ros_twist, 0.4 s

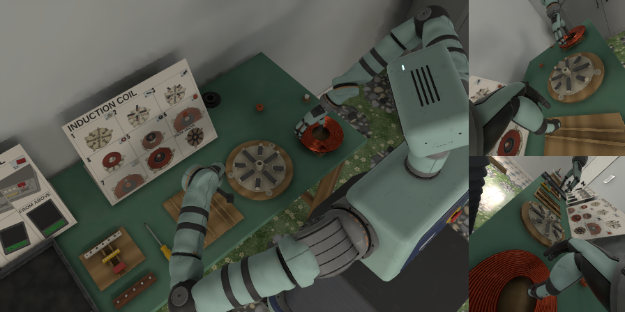R 412 -165 813, 0 0 -100, 36 93 0, 60, tips 13 3 105, 20 75 105, 5 76 105. L 427 215 878, 0 -1 -100, -57 82 -1, 15, tips 13 -20 105, 12 -59 105, 6 -37 62. Base. Camera -51 561 1960, 41 -35 -84, -65 -76 0

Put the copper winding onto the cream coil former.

right_twist: {linear: {x: -0.003, y: 0.002, z: -0.001}, angular: {x: 0.00, y: 0.00, z: 0.00}}
right_gripper: {position: 0.060}
right_thumb: {thumb_x: 0.000, thumb_y: 0.000, thumb_z: 0.000}
right_index: {index_x: 0.000, index_y: 0.000, index_z: 0.000}
right_middle: {middle_x: 0.000, middle_y: 0.000, middle_z: 0.000}
left_twist: {linear: {x: -0.002, y: -0.002, z: -0.001}, angular: {x: 0.01, y: 0.02, z: 0.00}}
left_gripper: {position: 0.015}
left_thumb: {thumb_x: 0.000, thumb_y: 0.000, thumb_z: 0.000}
left_index: {index_x: 0.000, index_y: 0.000, index_z: 0.000}
left_middle: {middle_x: 0.000, middle_y: 0.000, middle_z: 0.000}
cmd_vel: {linear: {x: 0.000, y: 0.000}, angular: {z: 0.000}}
